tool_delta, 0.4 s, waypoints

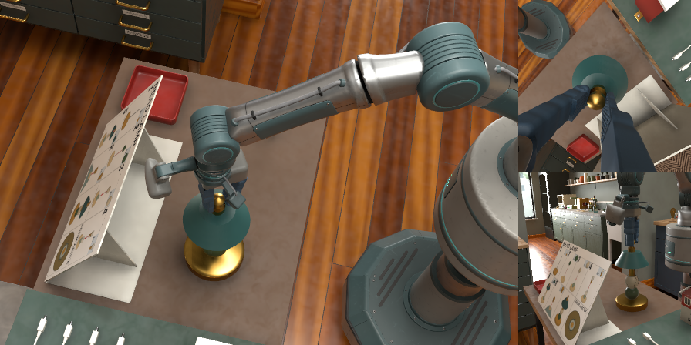R 11 1210 591, 0 100 1, -94 1 -33, 25. Base. Camera 2241, 7 88 48, 100 -8 0

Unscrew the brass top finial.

R512493500499501390492 B500500500
